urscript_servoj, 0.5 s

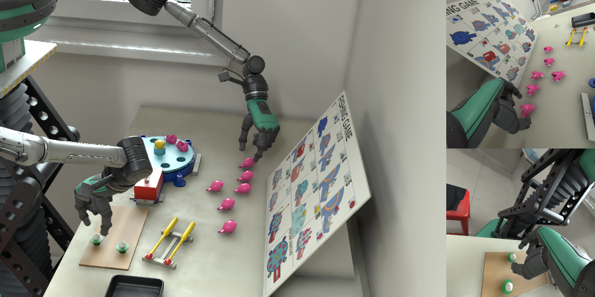R joints 48 53 -88 100 -85 74 67, 252 -183 835, 1 1 -100, -89 46 0, 20, tips 15 22 125, 15 71 126, 6 44 74, -10 40 66, -21 39 60. L joints 56 31 -82 41 125 -48 -63, 533 196 824, -20 -18 -96, -64 77 -1, 30, tips 15 -16 124, 15 -77 125, 6 -43 74, -10 -40 66, -21 -40 59. Torso joints 398. Base. Camera 597 -1025 1549, -9 86 -51, 99 14 5
servoj([0.8392, 0.9261, -1.5347, 1.7373, -1.4751, 1.2891, 1.1683]) # right
rq_move(201) # right
set_thumb([0.015, 0.022, 0.125]) # right
set_index([0.015, 0.071, 0.126]) # right
set_middle([0.006, 0.044, 0.074]) # right
set_ring([-0.010, 0.040, 0.066]) # right
set_little([-0.021, 0.039, 0.060]) # right
servoj([0.9721, 0.5440, -1.4377, 0.7203, 2.1898, -0.8349, -1.0937]) # left
rq_move(177) # left
set_thumb([0.015, -0.016, 0.124]) # left
set_index([0.015, -0.077, 0.125]) # left
set_middle([0.006, -0.043, 0.074]) # left
set_ring([-0.010, -0.040, 0.066]) # left
set_little([-0.021, -0.040, 0.059]) # left
set_torso([0.398])
set_base([0.000, 0.000, 0.0000])

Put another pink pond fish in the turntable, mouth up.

servoj([0.9482, 0.4724, -1.4115, 0.5944, 2.1990, -0.8425, -1.1397]) # left
rq_move(195) # left
set_thumb([0.015, -0.021, 0.124]) # left
set_index([0.015, -0.073, 0.125]) # left
set_base([0.000, 0.000, -0.0001])
